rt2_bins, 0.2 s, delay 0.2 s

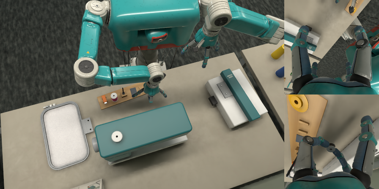R 393 -53 65, 13 -7 -99, 99 -8 13, 16, tips 0 -16 111, 84 0 117, 0 13 111, -86 0 117. L 319 154 348, 0 0 -100, 0 -100 0, 126, tips 0 73 123, 73 0 123, 0 -73 123, -73 0 123. Base. Camera 775 -164 1066, -37 7 -93, 12 99 2

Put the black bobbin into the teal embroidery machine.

0 139 132 131 115 124 178 254 128 128 128 128 128 128 128 128 128 129 128 128 128 128 128 128 128 128 0 128 128 128 128 128 128 128 128 128 128 128 128 128 128 128
